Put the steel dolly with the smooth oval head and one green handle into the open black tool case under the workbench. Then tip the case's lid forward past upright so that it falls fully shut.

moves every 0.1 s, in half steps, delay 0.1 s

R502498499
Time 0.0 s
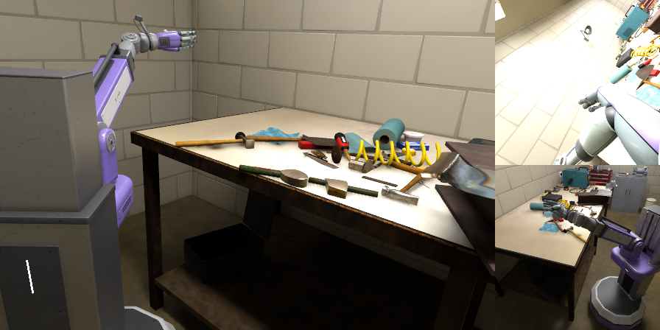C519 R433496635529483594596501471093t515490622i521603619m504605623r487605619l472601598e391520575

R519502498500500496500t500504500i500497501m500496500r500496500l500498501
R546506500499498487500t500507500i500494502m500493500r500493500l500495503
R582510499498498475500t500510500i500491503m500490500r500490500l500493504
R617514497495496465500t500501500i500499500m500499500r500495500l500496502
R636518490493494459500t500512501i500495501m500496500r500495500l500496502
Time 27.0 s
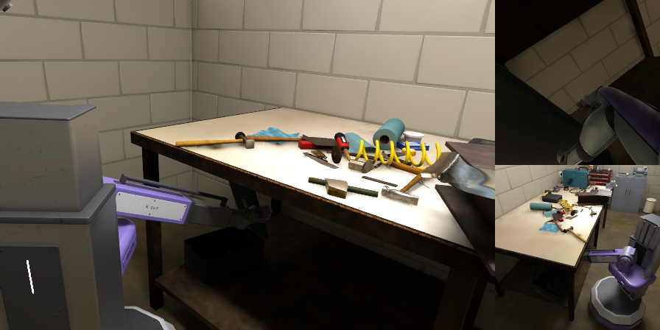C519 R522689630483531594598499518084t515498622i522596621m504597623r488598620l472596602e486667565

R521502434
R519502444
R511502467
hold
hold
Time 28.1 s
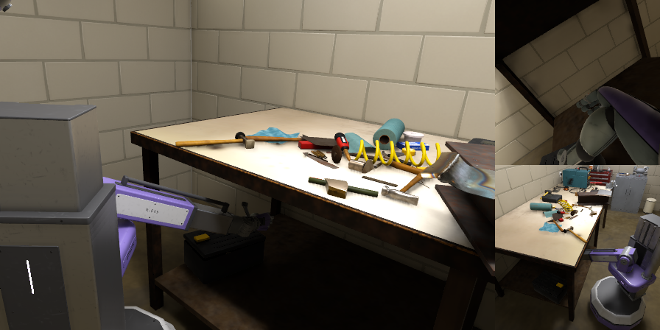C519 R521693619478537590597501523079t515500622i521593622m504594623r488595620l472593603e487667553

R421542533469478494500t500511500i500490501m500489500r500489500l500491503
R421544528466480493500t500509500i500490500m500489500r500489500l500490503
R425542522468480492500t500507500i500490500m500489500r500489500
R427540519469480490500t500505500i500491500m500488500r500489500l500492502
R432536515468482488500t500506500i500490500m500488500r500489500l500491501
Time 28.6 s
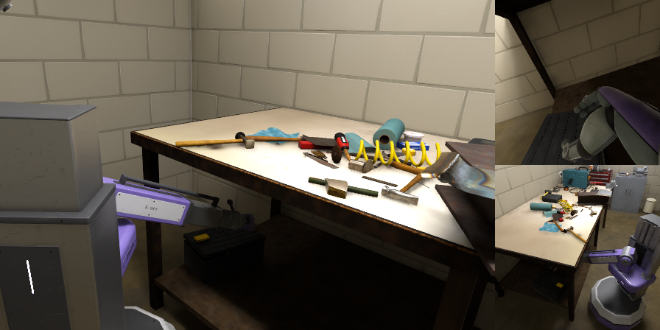C519 R501705626466561572592504540049t515514622i521579623m504578623r488579620l472580607e477666561

R438534512470484487500t500507500i500489500m500489500r500489500l500489501
R442530508471484484500t500508500i500493500m500495500r500494500l501495500
R446528506472484482500t500508500i500494500m500497500r500495500l501496500
R450524505472484482500t500508500l500497500
R454522505474486481500t500505500
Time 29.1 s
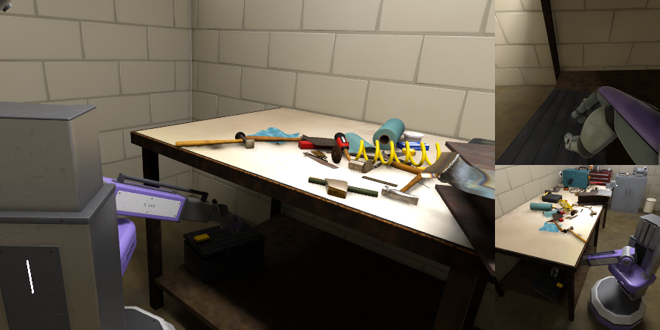C519 R486714628467581549586504551027t515524622i521566623m504566623r488567620l473569608e466664569

R462526504478488479500
R469532503483488481500t500505498i500497499m500498499
R481540502490492487500t500503500i500500499m500499500
R492542501i500501500
R498536501m500501500
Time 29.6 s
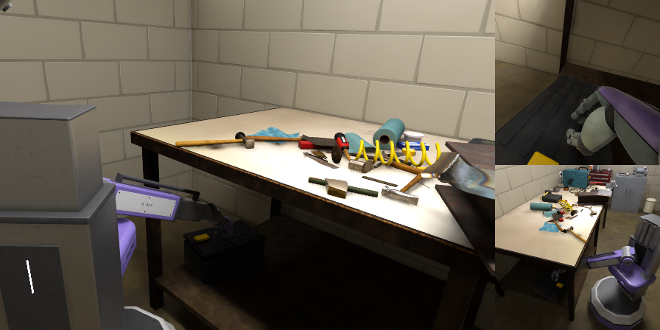C519 R478723628476591533581500558019t515530622i521564622m504564623r488565620l472567608e456667575

R500530500
R499524498
R499526498r499502500
R497522499499500503500
Rr498503501
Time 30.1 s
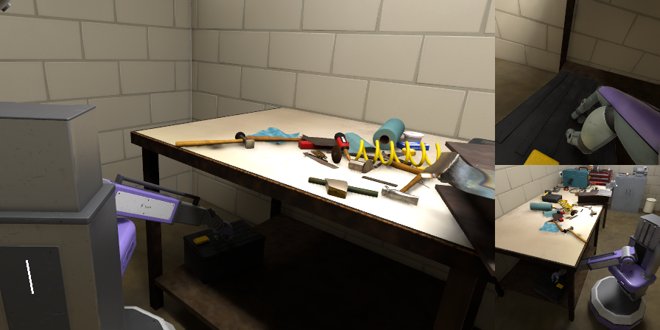C519 R478729629477592533581499559020t515530622i521565623m504565623r489563618l472567608e456672576

Rr498504502
Rr498504502
hold
R503500503501500502500t500497500i500503500m500503500r497508502l500504500
R511482515503500501500t500493500i500506500m500506500r497512502l501507500
R520454526508500499500t500490500i500509500m500509500r497513502l500510499
R529428535511502495500t500489500i500511500m500511500r500513500l500510499
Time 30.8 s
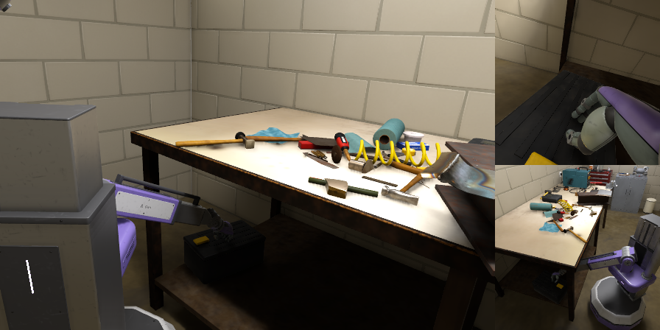C519 R479728630478592533581498559025t515528622i521568623m504568623r486569620l472570608e456672576

R532412527512502493500t500489500i500511500m500511500r501510499l500510498
R527406512512502493500t500488500i500512500m500512500r502510499l500509498
R521410482510504493500t500487500i500511500m500511500r501509500l500508498
R509418452508506494500t500488499i500511499m500511500r501510500l500508497
R504430435505508496500t500488499i500511498m500511500r500510500l500508497
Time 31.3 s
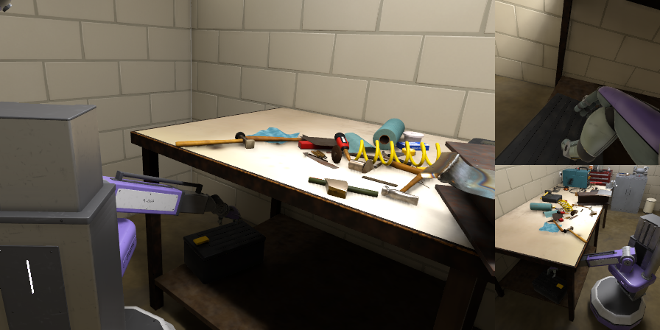C519 R486707634483589542582489557059t515511623i521585623m504585623r487586619l472585606e459657576

R498440431505508496500t500489500i500511498m500512500r500508500l500508497
R498452442503506497500t500492500r500506500l500508497
R496462451503506497500t500495500r500505500l499506497
R498474466
R497486484r500502500
